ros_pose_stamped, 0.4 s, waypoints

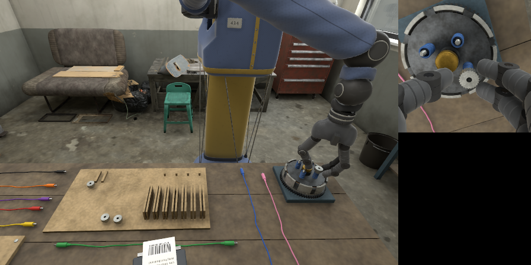R 731 191 113, 1 0 -100, 38 92 0, 27, tips 0 -25 176, 15 24 178, -15 25 178. Base. Camera 1229 -190 579, -82 -1 -57, -2 100 1
pose: {position: {x: 0.7308, y: 0.1911, z: 0.1130}, orientation: {x: 0.195, y: 0.981, z: 0.002, w: 0.003}}
gripper: {position: 0.0272}
thumb: {thumb_x: 0.0000, thumb_y: -0.0251, thumb_z: 0.1759}
index: {index_x: 0.0152, index_y: 0.0238, index_z: 0.1775}
middle: {middle_x: -0.0152, middle_y: 0.0253, middle_z: 0.1777}
base: {forward: 0.0000, left: 0.0000, turn_left: 0.000}

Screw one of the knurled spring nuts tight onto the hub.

pose: {position: {x: 0.7343, y: 0.1901, z: 0.1139}, orientation: {x: 0.021, y: 1.000, z: 0.002, w: 0.006}}
gripper: {position: 0.0267}
thumb: {thumb_x: 0.0000, thumb_y: -0.0251, thumb_z: 0.1769}
index: {index_x: 0.0152, index_y: 0.0248, index_z: 0.1785}
middle: {middle_x: -0.0152, middle_y: 0.0243, middle_z: 0.1775}
